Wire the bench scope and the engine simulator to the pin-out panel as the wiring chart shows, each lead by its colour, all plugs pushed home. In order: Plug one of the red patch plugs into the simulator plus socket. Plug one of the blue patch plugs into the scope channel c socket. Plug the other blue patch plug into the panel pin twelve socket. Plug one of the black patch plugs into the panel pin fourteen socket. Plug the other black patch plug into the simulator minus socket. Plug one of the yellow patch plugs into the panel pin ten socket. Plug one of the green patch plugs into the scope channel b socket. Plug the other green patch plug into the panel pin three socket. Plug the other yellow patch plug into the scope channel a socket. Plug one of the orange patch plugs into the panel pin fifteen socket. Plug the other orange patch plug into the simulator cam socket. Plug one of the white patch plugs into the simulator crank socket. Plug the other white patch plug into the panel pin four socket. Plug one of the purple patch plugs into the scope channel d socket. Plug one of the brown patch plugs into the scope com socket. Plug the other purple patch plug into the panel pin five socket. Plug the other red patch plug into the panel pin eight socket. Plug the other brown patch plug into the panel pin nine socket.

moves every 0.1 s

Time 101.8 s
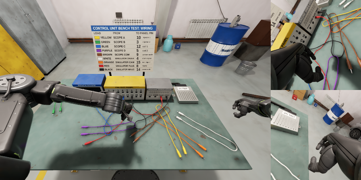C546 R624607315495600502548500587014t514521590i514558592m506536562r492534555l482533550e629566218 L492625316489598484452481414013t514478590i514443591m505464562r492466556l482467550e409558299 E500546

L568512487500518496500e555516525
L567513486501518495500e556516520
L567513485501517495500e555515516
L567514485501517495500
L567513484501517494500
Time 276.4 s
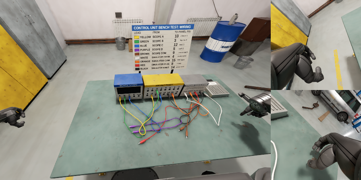C546 R666633328499600504599500516030t513518604i520560605m505560605r492534556l482533550e630558254 L373607300504600503558500419014t514479591i514442591m505464562r491466556l482467550e379532211 E495546

R448520518500536500500t500503500i500496500m500496500
R459522513499530499500t500503500
R477516506499519499500t500503500
R489508502t500502500i500499500r500500499
Rt500506499i500496499m500497499r500500498l500500499
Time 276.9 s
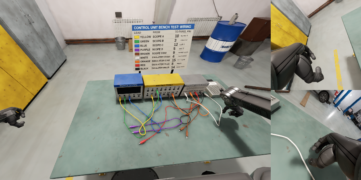C546 R651640333502600504597499477022t513522604i520556605m505556605r492534556l482533550e626564267 L373607299504600503558500419014t514479591i514442591m505464562r491466556l482467550e379532210 E495546

Rt499500500i500499500m501500500r500500499l500500501
Rt500505499i500498499m500498499l500500499
R500501501t500498501i500502501m500501501r500500501l500500501
R500507504t500499501
R500514507
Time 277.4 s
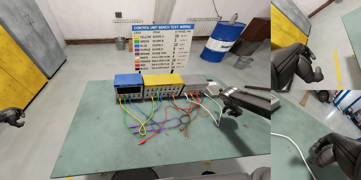C546 R650641334501600503597499477019t513524604i520555606m505556605r492534555l482533550e625565269 L373607300504600503558500419014t514479591i514442591m505464562r491466556l482467550e379532210 E495546

R500519507
R499519506
R499516502
R500513500
R500510499
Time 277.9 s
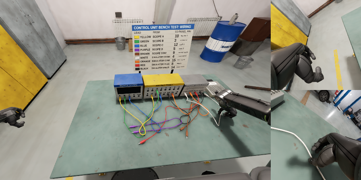C546 R650649336501600503597499477020t513523605i520555606m505556605r492534556l482533550e623568273 L373607299504600503558500419014t514479591i514442591m505464562r491466556l482467550e379532210 E495546

R500507499
hold
hold
hold
Rt500504500i500496500m500497500
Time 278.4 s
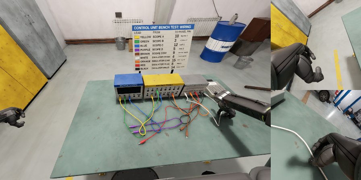C546 R651650336501600503597499477020t513523605i520555606m505556605r492534556l482533550e622569274 L373607300504600503558500419014t514479591i514442591m505464562r491466556l482467550e379532210 E495546

Rt500506500i500493500m500495500
Rm500495500
Rt500507500i500493500m500495500
Rt500507500i500493500m500495500
Rt500507499i500493499m500495500
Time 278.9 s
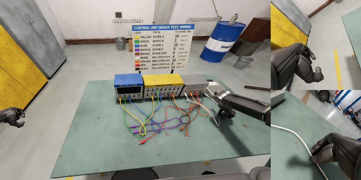C546 R650650336501600503597500477006t513529606i520546607m505548605r492534556l482533550e623569274 L373607300504600503558500419014t514479591i514442591m505464562r491466556l482467550e379532210 E495546

Rt500509499i500492498m500495500
R501501499500500500500t500509499i500493498m500495500
Rm500495499
Rt500509499m500494500
Rm500497499
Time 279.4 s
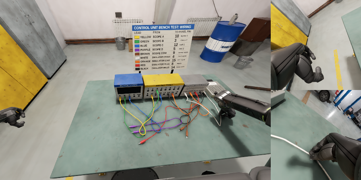C546 R650650336501600504597500477000t512533606i521539605m505542606r492534556l482533550e623569274 L373607300504600503558500419014t514479591i514442591m505464562r491466556l482467550e379532210 E495546

Rt501515495i497494498m500495497r500500499l500500499
Rt502525491i496491496m499490494r500500497l501500498
Rt503530487i495489495m498487493
Rl501500498
Ri496493496r500500498l501500498
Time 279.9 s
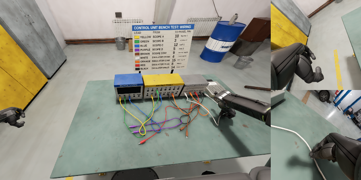C546 R650650336501600503597500477000t512536605i519536603m506542606r492534553l483533548e623569274 L373607300504600503558500419014t514479591i514442591m505464562r491466556l482467550e379532210 E495546

Rr500500498
Rr500500498l500500498
Rr500500498l500500498
Rr500500498l500500498
Rr500500498l500500498
Rr500501498
R502501498500499500500l500501499
R507499490500493500500
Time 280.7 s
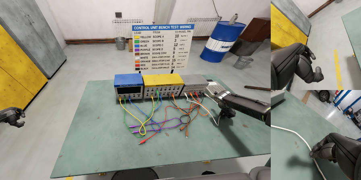C546 R650650336501600503597500477000t512536605i519537604m506542606r492534548l482533544e623569274 L373607300504600503558500419014t514479591i514442591m505464562r491466556l482467550e379532210 E495546

R514497480500486500500r500501499l500501499
R517494472501481500500l500501499
R516492469501481501500
R513493467500483501500r499501499
R509495467500485500500t504524489l500501500
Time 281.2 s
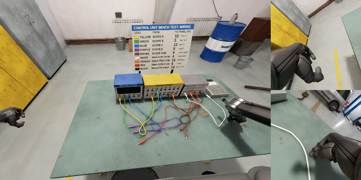C546 R656648325500600504600500502000t512541604i520537604m506541606r492535547l482535543e628563260 L373607299504600503558500419014t514479591i514442591m505464562r491466556l482467550e379532210 E495546

R504497466500488500500m498489493
R499498465500491500500
R494499466500494501500
R489500468t500496500i500504501m501501500r500499503l501499502
R484500473500500501500r500498505l501498504
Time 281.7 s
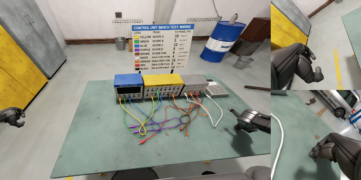C546 R656648311500600504599500515000t512541604i520539604m505541605r491536548l482535543e631556247 L373607300504600503558500419014t514479591i514442591m505464562r491466556l482467550e379532210 E495546

R479501477500503500500i500503501r500499506l501498505e501496486
R473503483500505500500t501502498i500499500m499497498r500500503l500499503
R469505488500507500500t501501499i501500500m499498499l500500501
R466505492500508500500
R466506495499508501500t501501499r500500499l500500499
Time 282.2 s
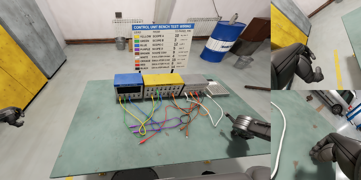C546 R644648303500600504600499508000t512539603i521540605m504542606r491535553l482533548e631555244 L373606300504600503558500419014t514479591i514442591m505464562r491466556l482467550e379531210 E495546

R476504497
Rr500500499
R497500499500501500500r500500499
hold
Rm499499499l501501499
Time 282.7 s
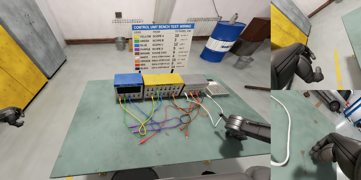C546 R638649303500600504600500503000t512539603i521541605m504542606r491534551l482533547e631556246 L373606300504600503558500419014t514479591i514442591m505464562r491466556l482467550e379531210 E495546

R501498501t500500499
R504489507500501500500t500496500i501504501m500503500r500500501l501500500
R508480516500503500500t500488501i501511502m500509501r500499502l500500501
R515476531500505500500t500484501i502513501m500514501r500499504l500500502
R522478546500506500500t500487501i501511500l500500502
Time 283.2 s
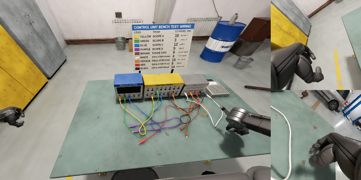C546 R642643310500600503600500499012t512527603i522551606m504552606r492533554l482534548e631556247 L373606300504600503558500419014t514479591i514442591m505464562r491466556l482467550e379531210 E495546

R527484555500507500500i500506500m501506500
R528490559500507500500i498503500l500500501e492516545
R529497560501506499500t500499501l500500501e487515552
R528502558501506499500t500500501i499500500e481516556
R523508548501505499500m500499500
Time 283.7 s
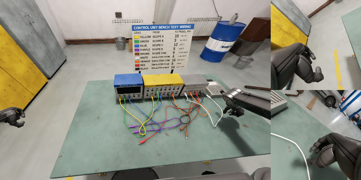C546 R654642336499600503599501489021t512523604i521556606m505556606r492533555l482534549e626564266 L373607300504600503558500419014t514479591i514442591m505464562r491466556l482467550e379532210 E495546

R516514535501505499500t500501500i499499499m501499499l500499501
R509517519t500501500
R504517507
R502514500
R501511499
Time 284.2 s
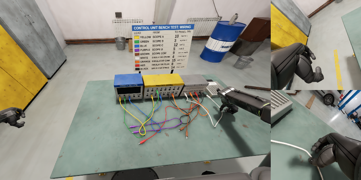C546 R657649343500600504599500485019t512524604i520555605m506555605r492533555l482533550e620570278 L373607299504600503558500419014t514479591i514442591m505464562r491466556l482467550e379532210 E495546

R500508499
R500506500
hold
hold
hold
Rt500504500i500496500m500496500
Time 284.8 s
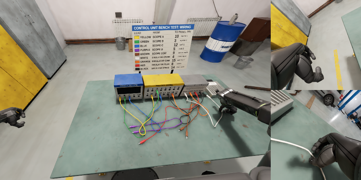C546 R657651343501600504599500485018t512524604i520554605m506555605r492533555l482533550e619572279 L373607299504600503558500419014t514479591i514442591m505464562r491466556l482467550e379532210 E495546

hold
Rt500504500m500496500
Rt500504500i500496500m500496500
Rt500504500i500496500m500496500
R500500499t500504500i500496500m500496500
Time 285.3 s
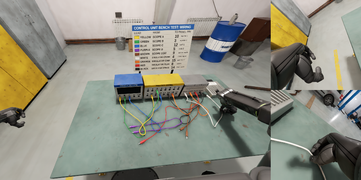C546 R657651343501600504599500485006t513530604i520548605m506548605r492533555l482533550e619572279 L373607299504600503558500419014t514479591i514442591m505464562r491466556l482467550e379532210 E495546

Rt500504500i500496500m500496500
Rt500504500i500496500m500496500
Rt500505500i500496500m500495500
Rt500505500i500495500m500495500
Rt500506500i500495499m500495500
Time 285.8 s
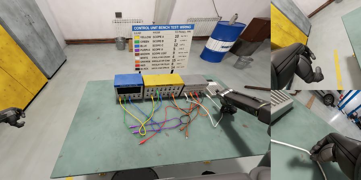C546 R657651343501600504599500485000t513533605i520543606m506542606r492533555l482533550e619571279 L373607299504600503558500419014t514479591i514442591m505464562r491466556l482467550e379532210 E495546

Rt500508499i500494499m499495500
Rt500508498i499497499m499497499
Rt501513495i498495498m499494497r500501499l501500499
Rt502521493i497493497m499490495r500500497l501500498
Rt502522492i498493497m498489495
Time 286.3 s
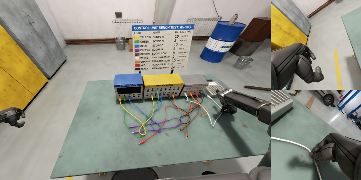C546 R657651343501600504599500485000t511536605i519537604m504540606r492534554l482533549e619571279 L373607300504600503558500419014t514479591i514442591m505464562r491466556l482467550e379532210 E495546

Rr500500498l501500498
Rr500500498l501500498
Rr500500498
Rr500500498l500500498
R500502497500499500500r500500498l500500498
R501503494500497500500r500500498
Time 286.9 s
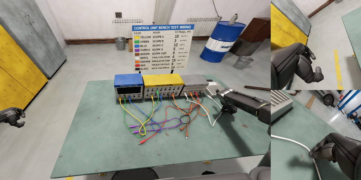C546 R657650343501600504599500486000t513536606i521537604m507540606r492533550l482533546e619571279 L373607300504600503558500419014t514479591i514442591m505464562r491466556l482467550e379532210 E495546

R502503487500495500500r500501498l500501498
R503503480500492500500
R504503474500490500500
R505503471500489500500r500501499l500501499
R504503468500489501500
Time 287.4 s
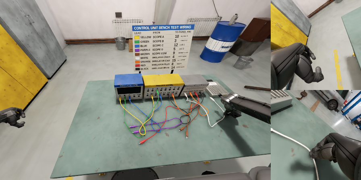C546 R659650335501600504600499498000t513535606i521537604m507540606r492534548l482534544e625568270 L373607299504600503558500419014t514479591i514442591m505464562r491466556l482467550e379532210 E495546

R502503466500490501500
R499503465500492501500r499501499
R496503466500493500500
R494503467
R491503469
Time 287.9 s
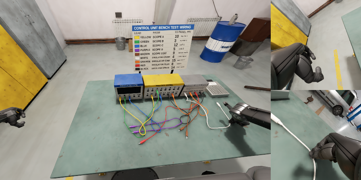C546 R658650321501600504600499510000t513536606i521537604m507540606r491536547l482535543e630562256 L373607300504600503558500419014t514479591i514442591m505464562r491466556l482467550e379532211 E495546

R486503471499500501500
R481503474499502501500
R478503479499504501500
R477503483500505501500
R479503487500505501500
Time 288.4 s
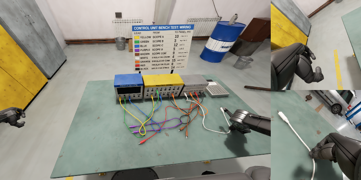C546 R650650311501600504600499506000t513536606i521537604m507540606r491536547l482535543e631558250 L373607300504600503558500419014t514479591i514442591m505464562r491466556l482467550e379532211 E495546

R481503490500505501500
R485503493
hold
R496503498499501500500
hold
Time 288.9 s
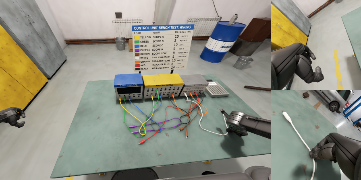C546 R645650308501600504600499502000t513536606i521537604m507540606r491536547l482535543e631558250 L373607300504600503558500419014t514479591i514442591m505464562r491466556l482467550e379532211 E495546

hold
hold
Rt501517494i497497499m498493496
Rt500502498i500507501m499504498r500500501l501499502
Rt500485500i501520502m500518500r501499506l501499505
Rt500480499i500524501m500519500r501498507l501499506
